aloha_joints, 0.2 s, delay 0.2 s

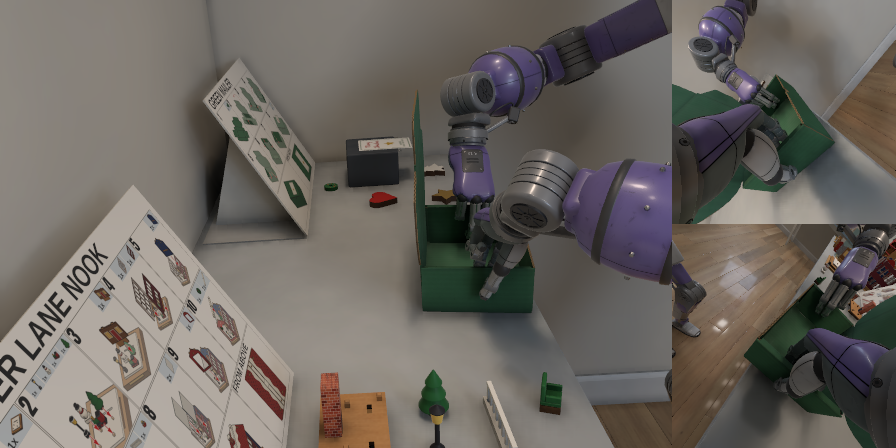R joints 78 42 -64 91 79 -69 -50, 498 -138 810, 6 -20 -98, 3 98 -20, 4, tips 17 40 124, 23 61 125, 6 59 123, -11 43 54. L joints 65 34 -43 89 82 -66 -75, 525 79 828, 30 -14 -94, 15 98 -9, 30, tips 15 -25 124, 24 -69 125, 6 -69 125, -10 -40 66. Torso joints 422. Base. Camera 707 864 1273, 2 -92 -40, -100 1 -7
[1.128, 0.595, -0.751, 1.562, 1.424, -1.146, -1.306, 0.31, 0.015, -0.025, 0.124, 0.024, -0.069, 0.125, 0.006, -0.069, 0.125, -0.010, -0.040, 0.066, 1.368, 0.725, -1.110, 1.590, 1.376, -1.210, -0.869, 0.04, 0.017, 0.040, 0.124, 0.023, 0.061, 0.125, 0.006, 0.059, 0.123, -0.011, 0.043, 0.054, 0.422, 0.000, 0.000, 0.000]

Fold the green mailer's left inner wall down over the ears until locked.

[1.104, 0.593, -0.749, 1.549, 1.415, -1.110, -1.355, 0.22, 0.015, -0.033, 0.124, 0.024, -0.068, 0.125, 0.006, -0.069, 0.125, -0.010, -0.040, 0.066, 1.359, 0.717, -1.117, 1.568, 1.375, -1.204, -0.883, 0.00, 0.018, 0.063, 0.115, 0.022, 0.053, 0.122, 0.006, 0.054, 0.121, -0.010, 0.043, 0.056, 0.421, 0.000, 0.000, 0.000]
